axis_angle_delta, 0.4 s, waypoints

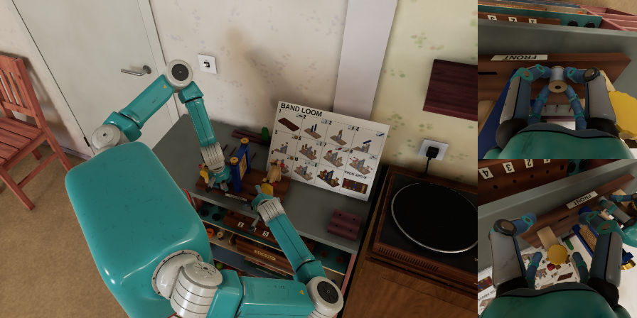R 407 17 92, 25 67 -70, 23 66 72, 83, tips 0 -48 123, 49 0 123, 0 48 123, -48 0 123. L 359 205 54, 15 13 -98, -97 19 -12, 31, tips 0 22 123, 22 0 123, 0 -22 122, -23 0 123. Base. Camera -12 -630 1125, 33 61 -72, 83 -55 -8

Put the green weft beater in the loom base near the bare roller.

right position: 0.0 -5.4 -0.1; gripper: 8.4; thumb: 0.0 0.0 0.0; index: 0.0 0.0 0.0; middle: 0.0 0.0 0.0; ring: 0.0 0.0 0.0
left position: -1.3 -0.8 2.7; gripper: 3.1; thumb: 0.0 0.1 0.0; index: 0.0 0.0 0.0; middle: 0.0 0.0 0.1; ring: 0.1 0.0 0.0
base: 0.0 0.0 0.0
